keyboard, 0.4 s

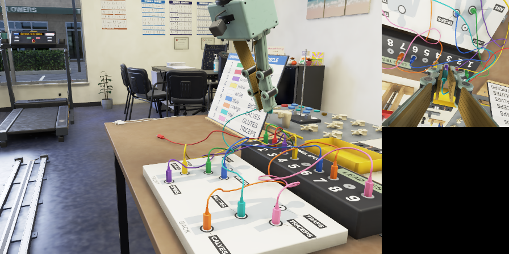R 172 128 739, 33 92 20, -49 -2 87, 12. Base. Camera 1117, 0 25 97, 100 0 0

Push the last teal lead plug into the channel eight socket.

> d53 f1 s69 q1 l1 x12
